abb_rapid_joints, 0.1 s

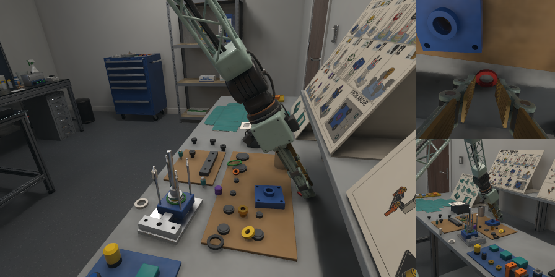R joints -15 53 92 -61 19 91, 1011 164 831, 47 -17 -86, 35 94 0, 36. Torso joints 99. Camera 707 -368 1248, 6 91 -42, 99 -9 -5
MoveAbsJ [-15.2,52.8,92.3,-61.3,19.4,91.4], vmax, fine, tool0;
g_MoveTo 36.4;
Set_torso [98.5];

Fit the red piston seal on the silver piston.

MoveAbsJ [-15.3,51.8,92.6,-59.5,19.7,89.7], vmax, fine, tool0;
g_MoveTo 28.2;
